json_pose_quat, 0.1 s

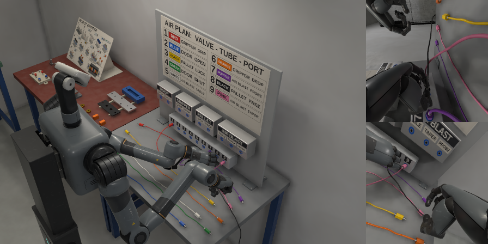R 515 -330 115, 0 2 -100, 100 -7 0, 9, tips 17 29 108, 26 64 109, 6 44 75, -13 40 67. L 646 -131 85, 84 5 -53, -18 97 -19, 0, tips 17 -35 108, 25 -56 108, 6 -43 75, -13 -40 67. Base. Camera -334 -1164 1485, 47 61 -63, 79 -61 0
{"right": {"position": [0.515, -0.330, 0.115], "rotation": [0.006, -0.732, -0.682, -0.007], "gripper": 0.009, "thumb": [0.017, 0.029, 0.108], "index": [0.026, 0.064, 0.109], "middle": [0.006, 0.044, 0.075], "ring": [-0.013, 0.040, 0.067]}, "left": {"position": [0.646, -0.131, 0.085], "rotation": [0.481, -0.126, 0.867, -0.039], "gripper": 0.000, "thumb": [0.017, -0.035, 0.108], "index": [0.025, -0.056, 0.108], "middle": [0.006, -0.043, 0.075], "ring": [-0.013, -0.040, 0.067]}, "base": [0.000, 0.000, 0.000]}

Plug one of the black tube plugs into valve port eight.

{"right": {"position": [0.515, -0.329, 0.115], "thumb": [0.017, 0.029, 0.107], "index": [0.026, 0.065, 0.109]}, "left": {"position": [0.658, -0.126, 0.084], "rotation": [0.481, -0.127, 0.866, -0.039], "thumb": [0.017, -0.036, 0.107], "index": [0.025, -0.057, 0.109]}}
